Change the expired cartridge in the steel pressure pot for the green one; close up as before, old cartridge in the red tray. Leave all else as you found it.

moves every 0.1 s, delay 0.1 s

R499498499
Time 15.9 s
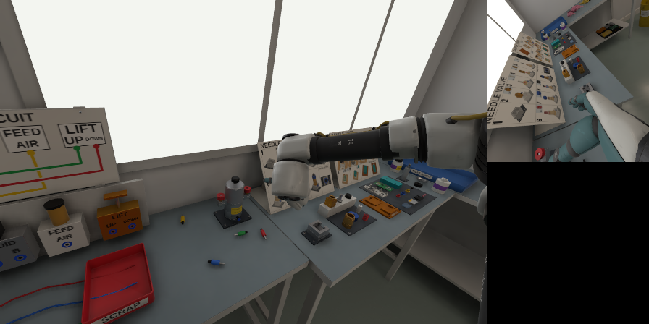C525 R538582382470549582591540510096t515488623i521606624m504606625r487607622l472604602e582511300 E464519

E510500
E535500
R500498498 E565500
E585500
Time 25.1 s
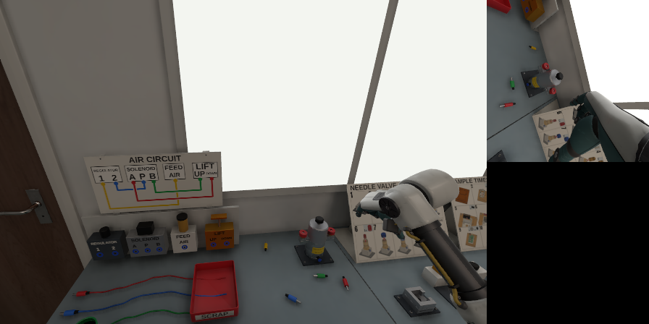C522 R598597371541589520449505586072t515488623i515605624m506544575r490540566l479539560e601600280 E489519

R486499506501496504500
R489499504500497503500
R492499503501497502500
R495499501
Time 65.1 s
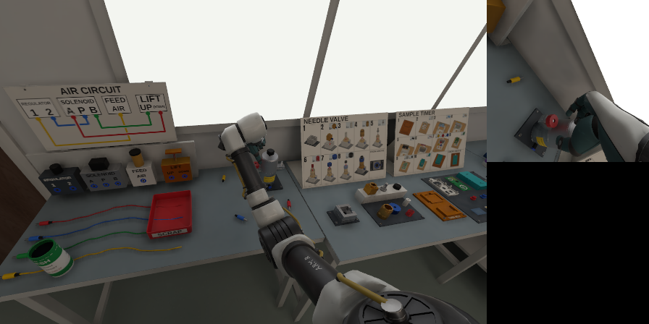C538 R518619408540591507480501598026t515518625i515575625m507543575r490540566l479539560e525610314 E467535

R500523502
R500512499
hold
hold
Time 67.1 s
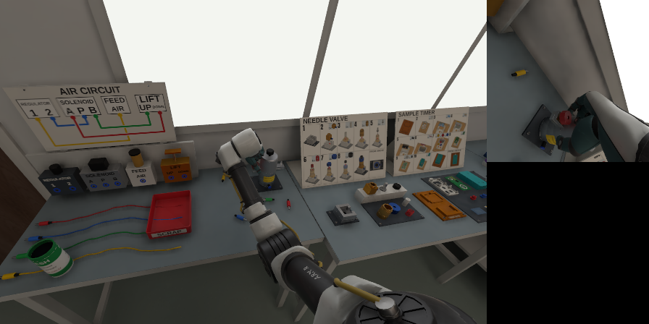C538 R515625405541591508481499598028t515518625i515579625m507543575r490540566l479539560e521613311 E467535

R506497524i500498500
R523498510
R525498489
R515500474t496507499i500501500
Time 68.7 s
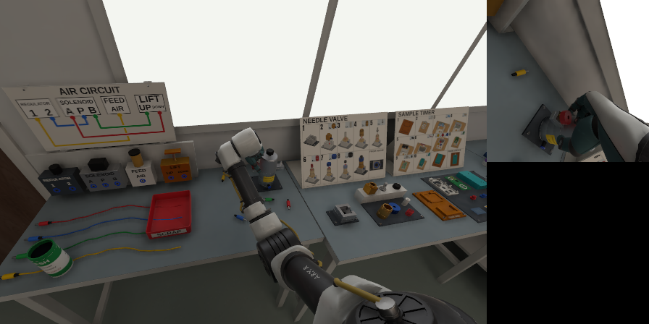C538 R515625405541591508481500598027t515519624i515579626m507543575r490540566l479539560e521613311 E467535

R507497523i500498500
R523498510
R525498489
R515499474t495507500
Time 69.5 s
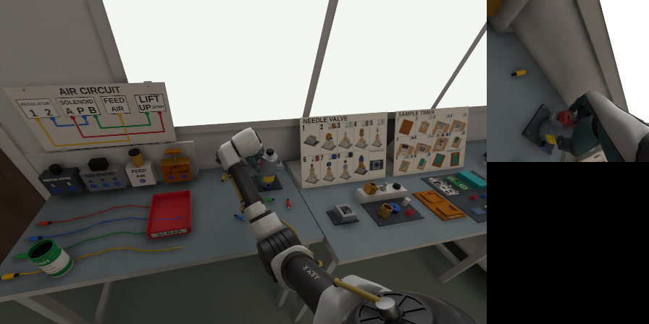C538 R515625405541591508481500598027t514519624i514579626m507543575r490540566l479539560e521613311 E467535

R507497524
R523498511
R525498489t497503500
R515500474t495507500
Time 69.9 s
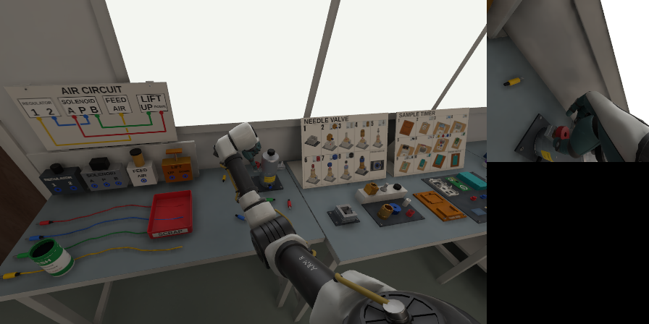C538 R519625412541591507481501598031t518514625i515575626m507543575r490540566l479539560e526611314 E467535

R493499474
R477497486t500501500
R476498509
R486498525t500499500
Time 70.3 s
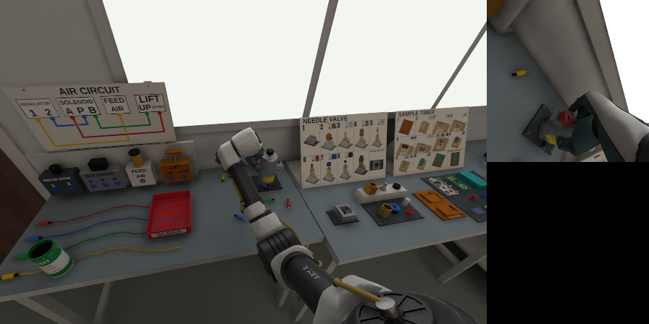C538 R514625405541591508481500598027t515519625i514579626m507543575r490540566l479539560e521613311 E467535

R507497524t500499500
R523498510
R525498489
R515499474t496507499
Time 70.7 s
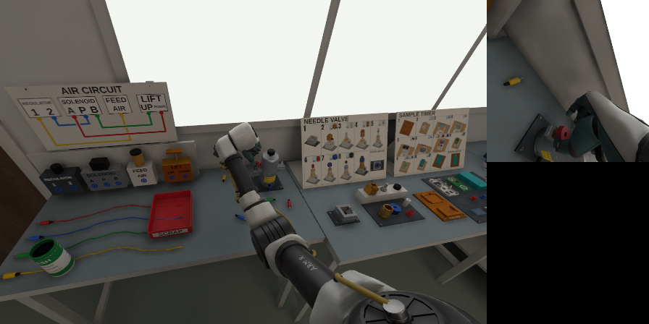C538 R519625412541591507481500598030t517514625i515575626m507543575r490540566l479539560e526611314 E467535

R493499474
R477497487t500501500
R475498509
R486498524i502494499
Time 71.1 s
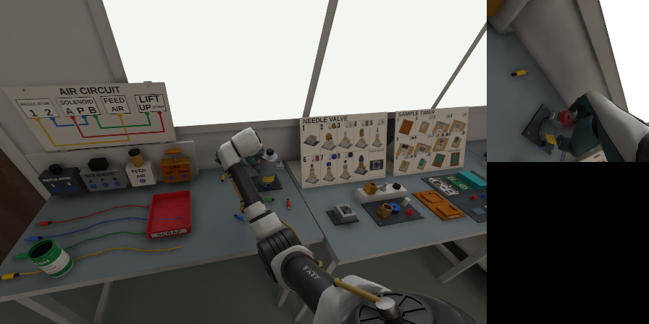C538 R514625405541591508481500598027t514519624i514579626m507543575r490540566l479539560e521613311 E467535

R508497524
R523498513i500499500
R521498505i500501500
R511499502t496509499
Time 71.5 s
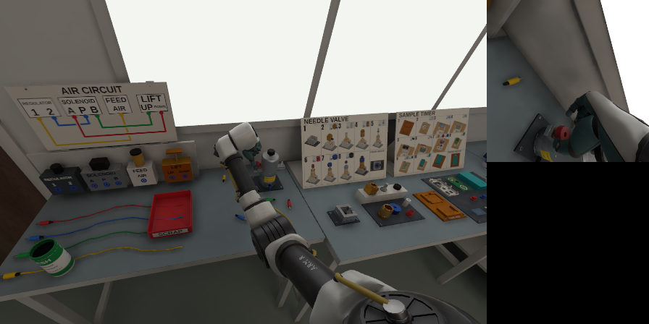C538 R519625413541591507481501598032t517512625i515575625m507543575r490540566l479539560e525609316 E467535

R501499500t498508499
Rt499507499
hold
R501497490
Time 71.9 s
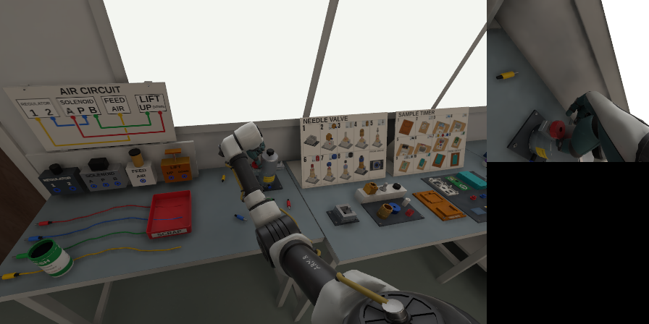C538 R519625413541591508481500598027t514517624i515575625m507543575r490540566l479539560e524609315 E467535

R504497476t501506499
R495498469t501503500
R477498472t501498500
R468498493t501496501
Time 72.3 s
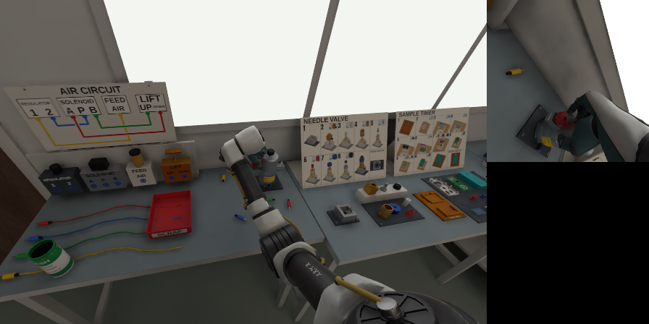C538 R518625405541591508481500598024t514522624i515579625m507543575r490540566l479539560e524615309 E467535

R474498524i501491500
R496497535
R524498521i500499500
R535499497
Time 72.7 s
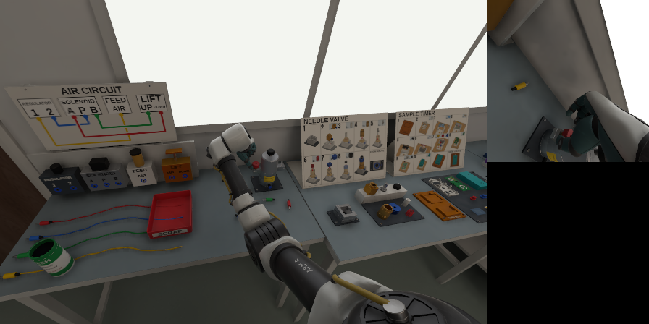C538 R512625413541591507481501598027t517517625i515575625m507543575r490540566l479539560e521608315 E467535

R529499477
R506500470t493506499
R478498472
R466497493t500501500
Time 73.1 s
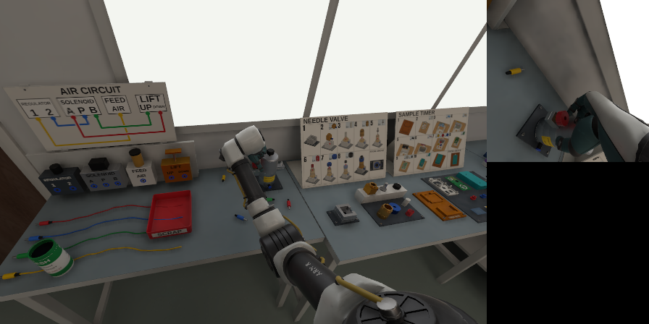C538 R518625405541591508481500598028t515518624i514579625m507543575r490540566l479539560e524615309 E467535

R471498523
R495497535i501494500
R525498521i500499500
R536498497
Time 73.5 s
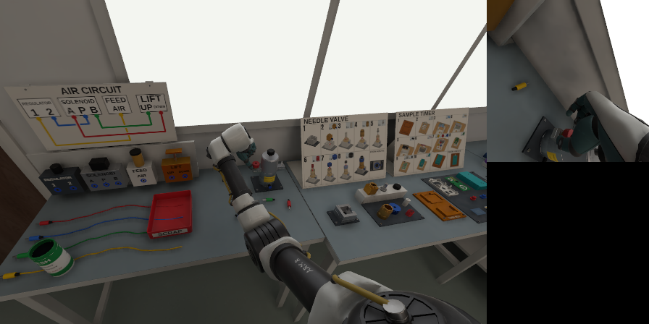C538 R513625413541591507481501598026t517517625i515574625m507543575r490540566l479539560e521608315 E467535

R529499477t493503500
R506500471t492505499
R477499472t498501500
R466497493
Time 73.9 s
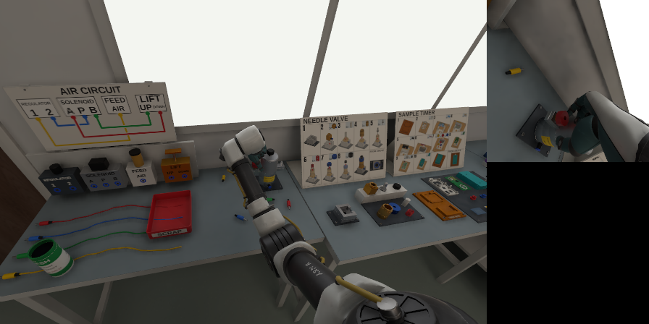C538 R518625405541591508481500598027t514519624i514579625m507543575r490540566l479539560e524615309 E467535

R471498523t501500500
R495497535t501500500i501495500
R525498521i500499500
R536498497
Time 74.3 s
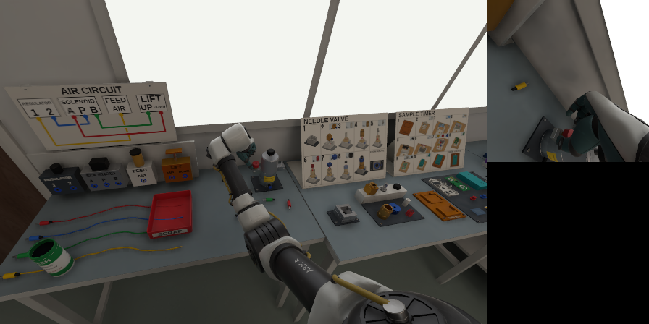C538 R513625413541591507481501598027t516517625i515575625m507543575r490540566l479539560e521608315 E467535

R529499477
R506500471t493506499
R477498472t499502500
R466497493
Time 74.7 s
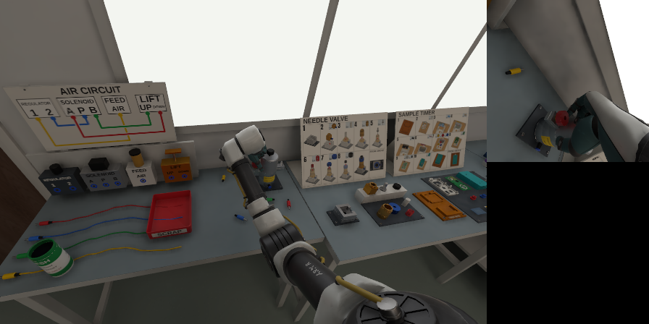C538 R519625405541591508481500598027t514519624i514578625m507543575r490540566l479539560e524615309 E467535

R470498523
R495497534i501495500
R525498522i500499500
R536499497
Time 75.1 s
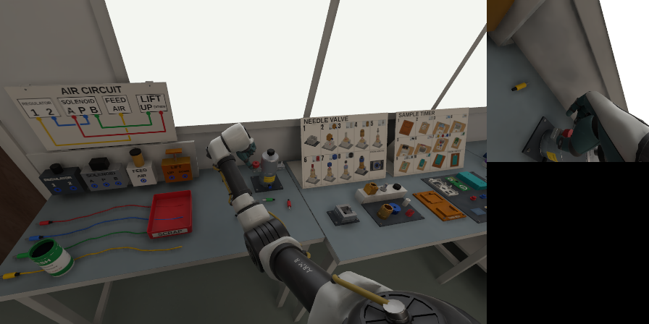C538 R512624413542591507481501598026t516518625i515575625m507543575r490540566l479539560e521608315 E467535

R530499477
R507500470t492506499
R478498472t498502500
R466497493t500500499
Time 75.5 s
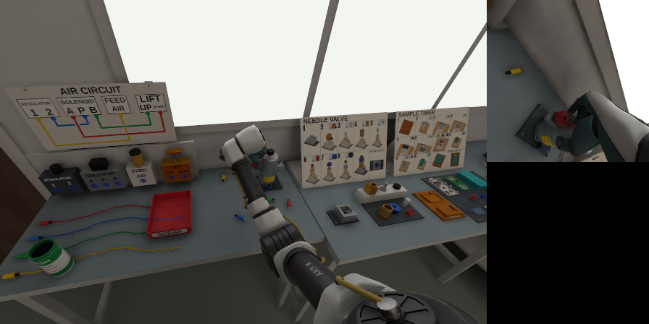C538 R519624405541591508481500598027t514519624i514579626m507543575r490540566l479539560e524615309 E467535

R470498524t501499500
R495497535i501494500
R525498520i500499500
R536498497
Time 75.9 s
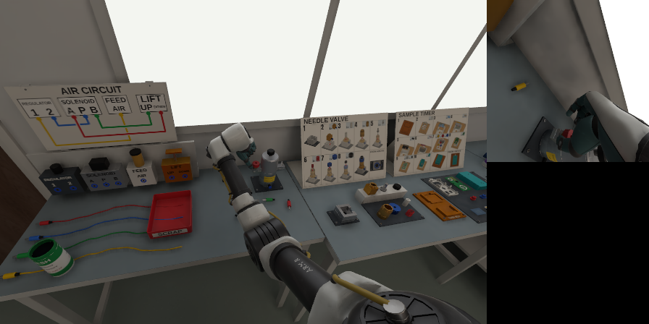C538 R513624413541591507481501598027t517517624i515575625m507543575r490540566l479539560e521608315 E467535

R529499477i500501500
R506500470t493506500
R477499472t498502500
R466497493t500501500
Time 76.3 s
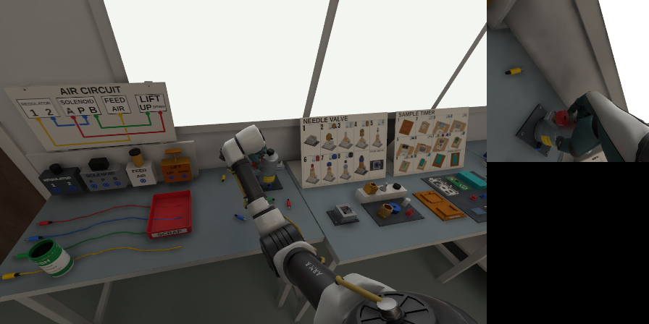C538 R518624405541591508481500598028t514518624i514579626m507543575r490540566l479539560e524615309 E467535

R471498524i502491500
R495497535
R525498522i500499500
R534498505
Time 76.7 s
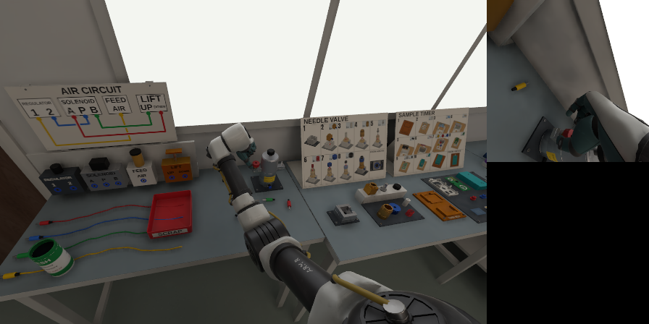C538 R512624413541591507481501598027t517517624i515575626m507543575r490540566l479539560e521608315 E467535

R525499499
Rt491508500
Rt495507499
Rt497505500
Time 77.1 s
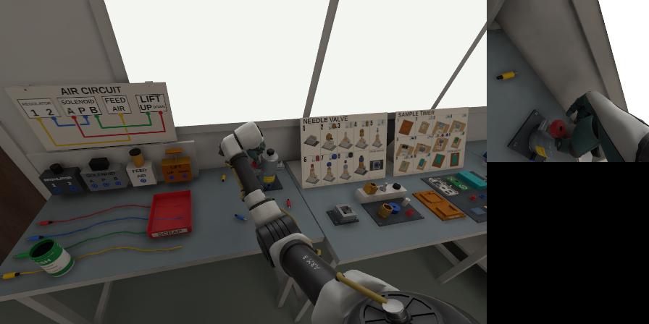C538 R519624413541591507481500598027t514517625i515575626m507543575r490540566l479539560e524609315 E467535

Rt498505499
hold
R502497491t501504499
R504497477
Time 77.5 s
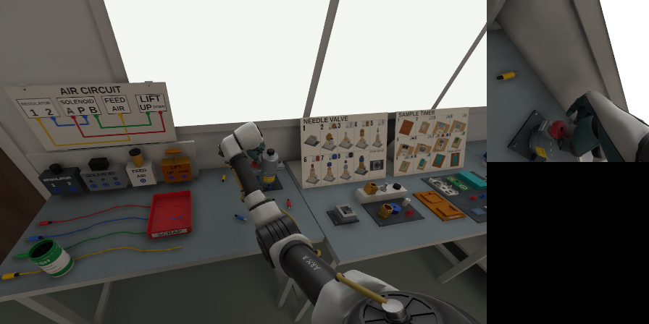C538 R519624413541591508481500598025t512519624i515575626m507543575r490540566l479539560e525610315 E467535

R496498469t502501500
R478498471t502498501
R468498493t502497501
R472498524i502491499
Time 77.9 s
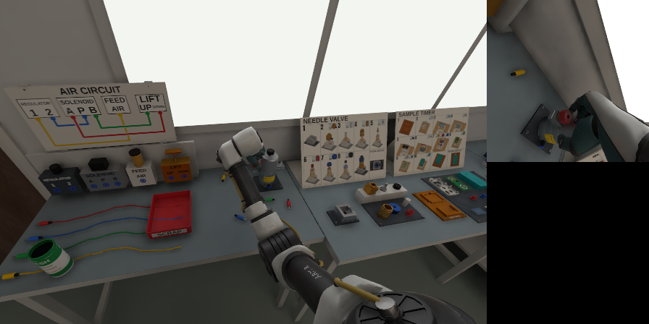C538 R514624403541591508481500598028t514520624i513584626m507543575r490540566l479539560e521615309 E467535

R495497536i501494500
R524498522i500499500
R535499497
R529499477t494503500
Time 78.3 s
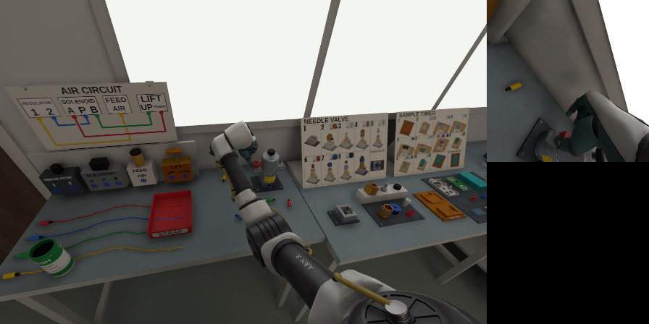C538 R516624413541591507481501598030t523514625i515575625m507543575r490540566l479539560e524609315 E467535

R506500470t492506499
R478499472t498502500
R466498493
R472499524t501499500
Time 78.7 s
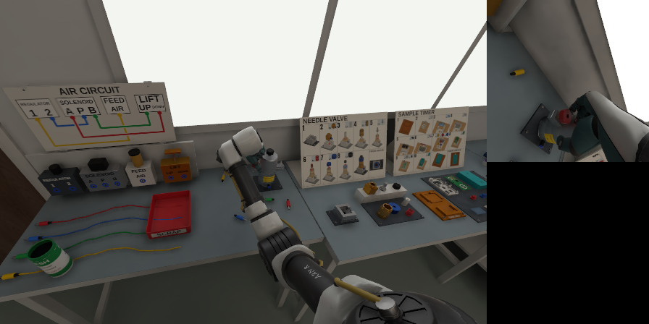C538 R514624403541591508481500598029t514519624i514582626m507543575r490540566l479539560e520614309 E467535

R496497535i501496500
R525498521i500499500
R536498497
R529498477t495505500
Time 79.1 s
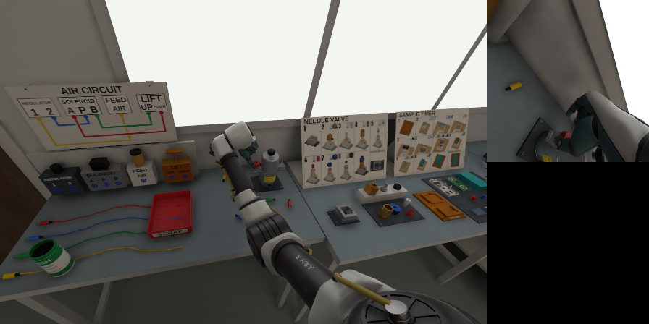C538 R516624413541591507482501598033t519511625i515575625m507543575r490540566l479539560e524609315 E467535

R504499470t497507500
R476499472t500502500
R466498493
R472499524i502493500
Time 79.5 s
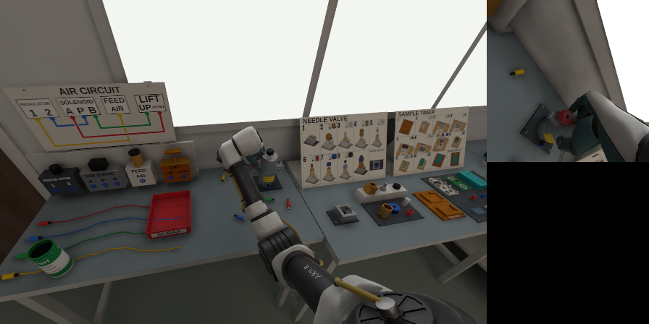C538 R514624403541591508481500598029t514519625i514582626m507543575r490540566l479539560e520614309 E467535

R497497535i501496500
R525498521i500499500
R535499497
R528499477
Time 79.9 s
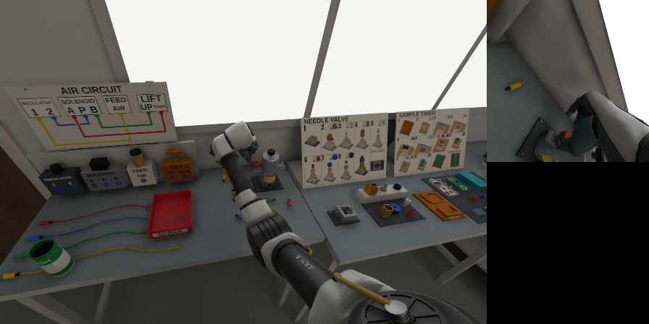C538 R516624413541591507482501598033t520511625i515575626m507543575r490540566l479539560e524609315 E467535

R504499470t496507499
R477498472t499502500
R469497487
R481499507t501499500
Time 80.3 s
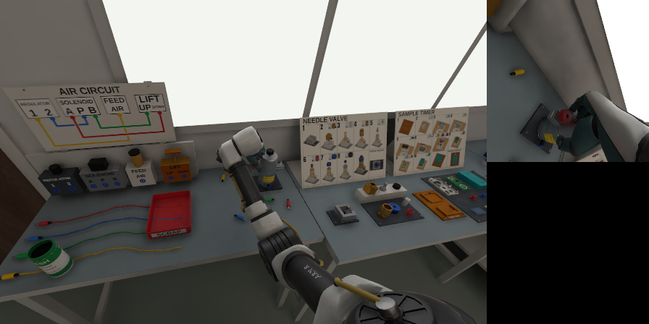C538 R514624403541591508481500598029t514519624i514582626m507543575r490540566l479539560e521615309 E467535

R501498518t501505500i501499500
R515498514t501512498i501494499m500500498r500500498l500501499
R515498505t500503500i500496500m499500500r499500500l500501500
Rt500504499i500491499m500500499r500500499l500500499
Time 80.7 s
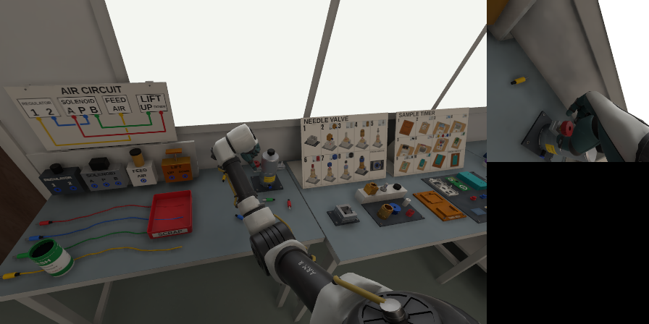C538 R516624409542591508481500598018t515525624i515573625m507543574r490540565l479539559e523612313 E467535

R500498498t500509498i501486497m500500497r500500497l500500498
Rt500497500i500501500m500500501r500500501l501500500
Rt500497501i500502501
Rt501505500i501496500m500500501r500500501
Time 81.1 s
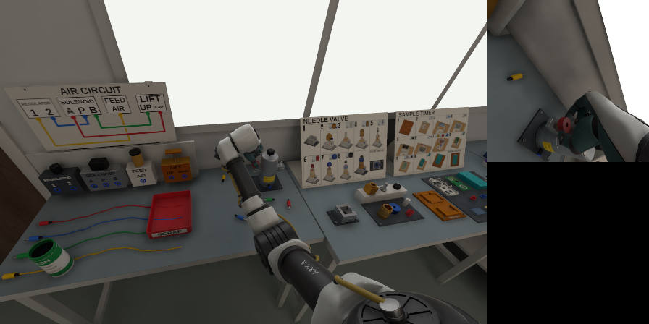C538 R517624409541591508481500598015t515525624i515568625m506543573r490540565l479539558e524612313 E467535

Rt501514497i502486497m500500497r500500497l500500498
Rt501520495i502480494
Rt501518495m500500497r500500497l501500497
Rt501518495i502482495m500500497r500500497l501501498
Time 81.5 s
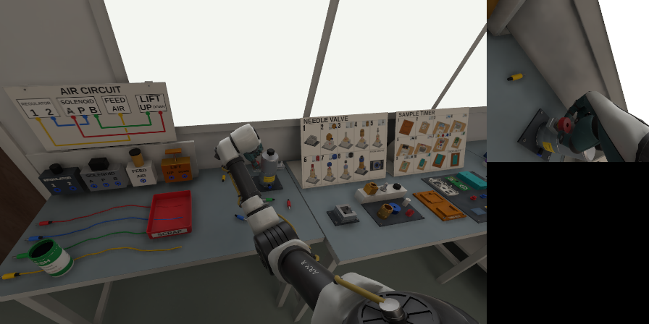C538 R517624409541591508481500598011t515528624i516565625m506543571r490540563l479539557e523612313 E467535

R500495499t502518495m500500497l501501498
R500492499m500500497r500500497l500500498
R500488499i503483494m500500497l500500498
R500485499m500500497r500501497l500500498
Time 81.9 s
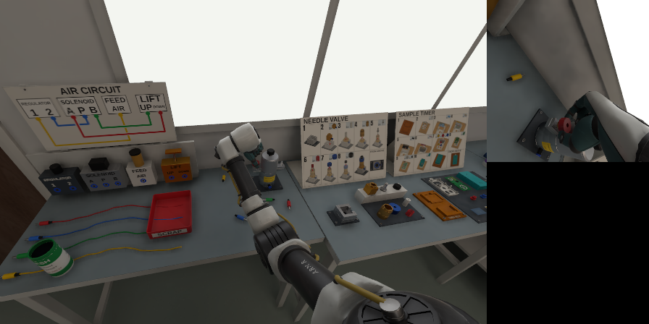C538 R517623409541591508481500598011t515528624i515565625m506543568r490540560l479540554e523611313 E467535

R500486498
R499491498m500501497r500501498l500501498
hold
hold
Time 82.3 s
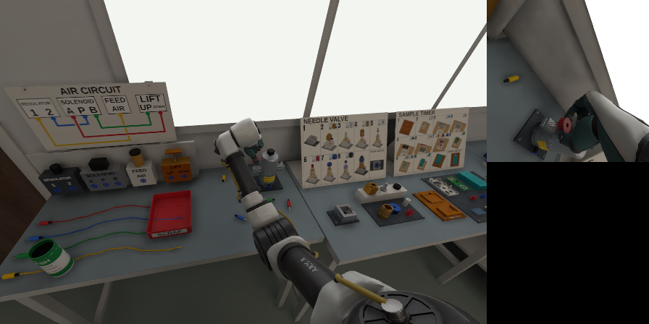C538 R517619409541591508481500598012t515527624i516565625m506544564r490541557l478541552e523610314 E467535

Rm500501499r500501499l500501499
R499498498
R492496497500497500500
R483496495500494500500t502519494r499502499
R476508493500489500500
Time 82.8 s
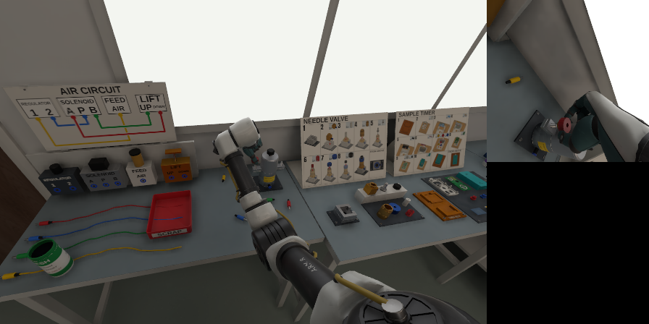C538 R513618408541591509477500597012t515528624i516565625m506545563r490542556l478542551e521610314 E467535

R475525492500485500500
R481538492500483500500
R487540494501483500500
R492541496501484500500
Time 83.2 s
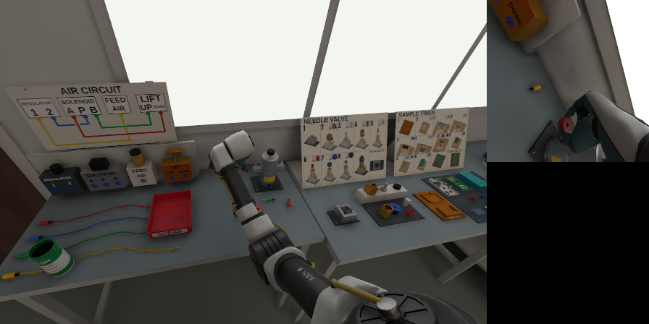C538 R505632406538591519456500590012t515528624i516565625m506545563r490543556l478542551e522617307 E467535

R495540497500486500500
R498533497500490500500
R499525498500493501500
R500516498
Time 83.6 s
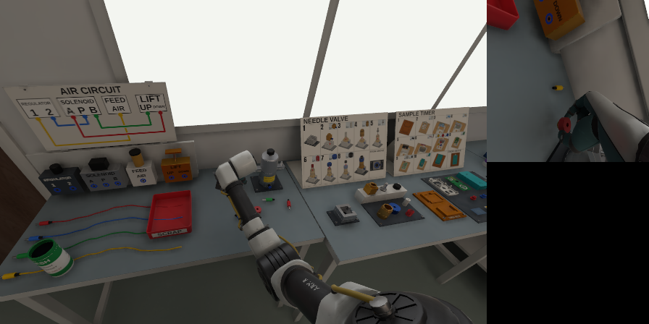C538 R504647406535591524442500581012t515528624i516565625m506545563r490543556l478542551e526621303 E467535

R500509499
R499503499
Rt501513496i501486496
Rt500505499i500495499
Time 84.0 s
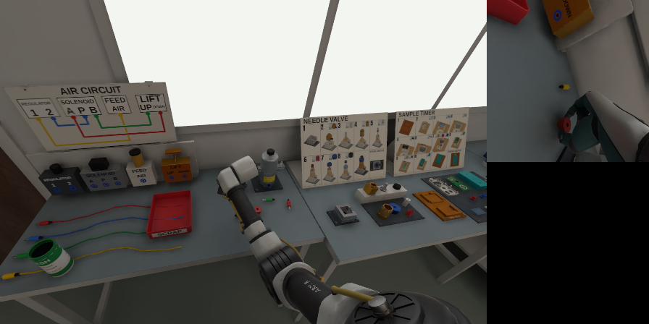C538 R504650406534591525441500581012t515528624i516565625m506545563r490543556l478542551e526622302 E467535

Rt500499500i500501500
Rt500497500i501503500
Rt500495500i501505500
Rt500492500i500509500m500499505r500498504l500498504
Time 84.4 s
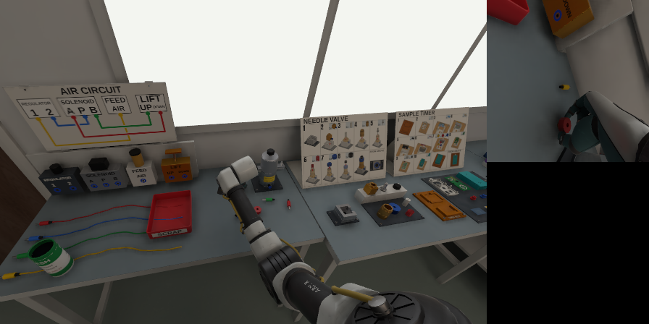C538 R503650406534591525441500581017t515525624i516568625m506545563r490543556l478542551e526622302 E467535

Ri499507500m500498507r500499503l500499503
Rm500499508r500498507l501498506
Rm500500506r500500504l501500503
Rm500500505r500500504l500500503
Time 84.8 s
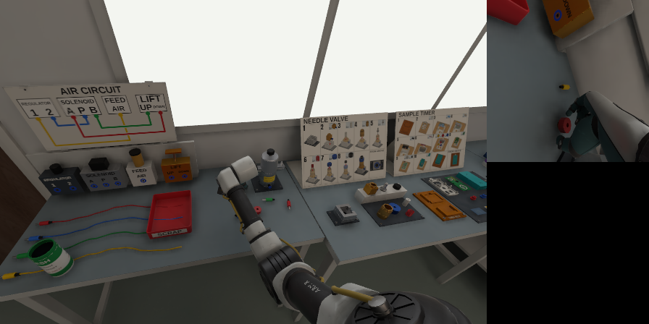C538 R503650406534591525441500581026t515518624i515575625m506544571r490541562l478540556e526622302 E467535

Rr500500502l500500502
Rr500500502
hold
Rr500500501l501500501
Rr500499501
hold
R500491499r500499501l500499501
R500480499
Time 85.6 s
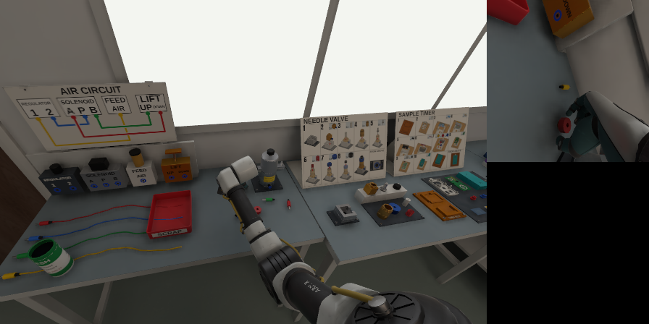C538 R504650406534591524441500581026t515518624i515575625m506543574r490541565l479540559e526622302 E467535

R501467499501498499500
R502456499501496499500
R505450499500494500500
R509448500500493500500
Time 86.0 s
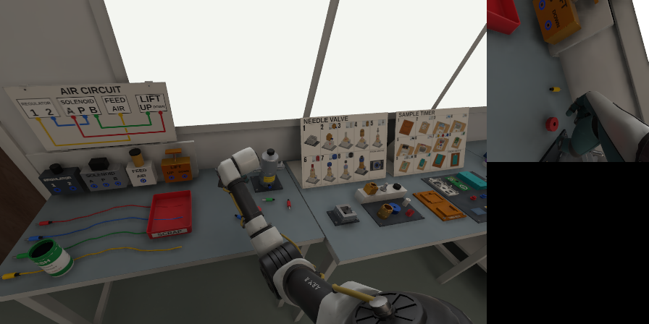C538 R504636406534590527438500579026t515518624i515575625m506543574r490540566l478539560e528619306 E467535

R513448501500492500500
R517449502500492500500
R522452503500491500500
R528456504500491500500
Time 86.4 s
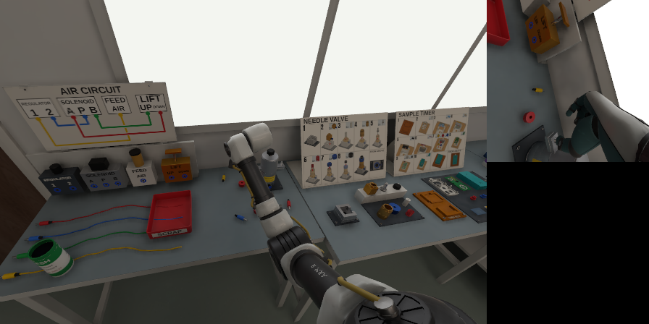C538 R510615407530590531430500571026t515518624i515575625m506543574r490540566l478539560e536611314 E467535

R534463505500492499500
R539472506500493500500
R536486505500495500500
R527502504500496500500
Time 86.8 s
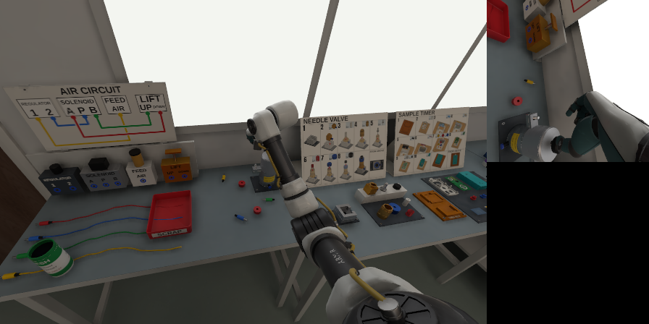C538 R525602410527590534422500563026t515518624i515575625m506543574r490540566l478539560e553603319 E467535

R515510502
R506505500
hold
hold
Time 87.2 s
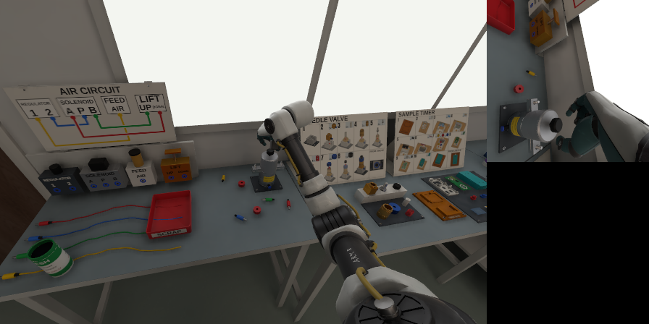C538 R530605411526590534420500560026t515518624i515575625m506543574r490540566l478539560e558602318 E467535

hold
hold
Rt500497501i500505501m499500504
Rt500488502i502515502m499505523
Rt500478501i505524500m498522542
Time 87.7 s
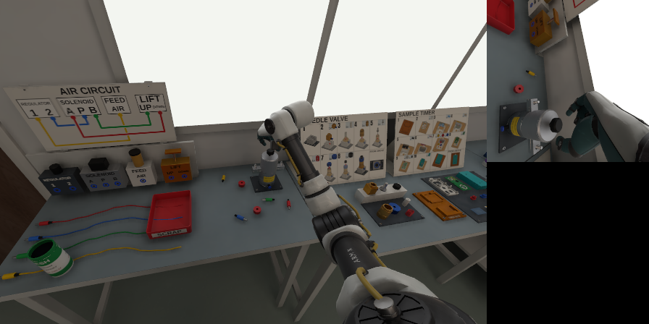C538 R530605411527590534420500561033t515514625i516581627m506543581r490540566l478539560e558602318 E467535

Rt500475498i506523498m499555544
Rt500481497i507516497m499553529
Rm503537508
Rt500496499m502518500
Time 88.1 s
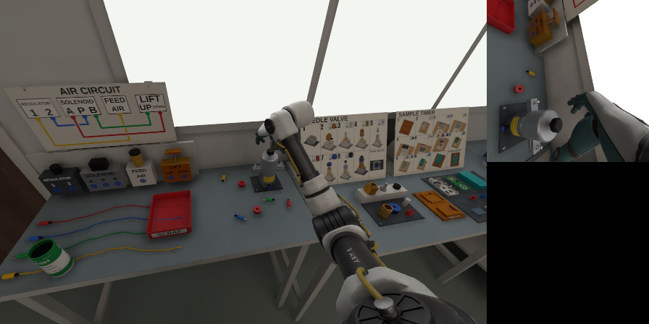C538 R530605411527590534420500561096t515488623i523605624m505598626r490540566l478539560e558602318 E467535

hold
R500500499t500505501i500492501m500495500
R500510499t500512501i500491501m500489500
R500520498t500508501i500492501
